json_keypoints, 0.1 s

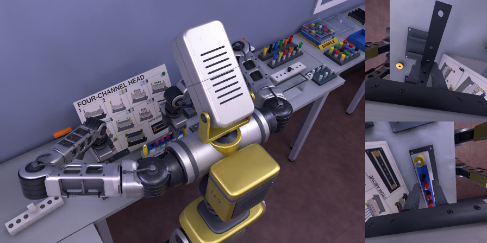R 349 -31 132, 0 0 -100, -100 -3 0, 28. L 364 268 125, -1 0 -100, 100 3 -1, 23. Base. Camera -383 428 1216, 54 -37 -76, -53 -84 3
{"right": {"points": [349.3, -31.1, 252.0, 372.9, -30.1, 131.9, 325.0, -31.7, 132.0]}, "left": {"points": [364.5, 268.5, 245.5, 385.3, 269.2, 125.3, 342.2, 267.8, 125.6]}, "base": [0.0, 0.0, 0.000]}

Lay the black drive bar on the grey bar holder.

{"right": {"points": [349.9, -32.4, 247.5, 373.6, -31.2, 127.5, 325.7, -32.8, 127.6]}, "left": {"points": [364.1, 271.5, 195.1, 373.7, 272.0, 75.0, 353.7, 271.3, 75.1]}, "base": [0.1, 0.0, 0.000]}
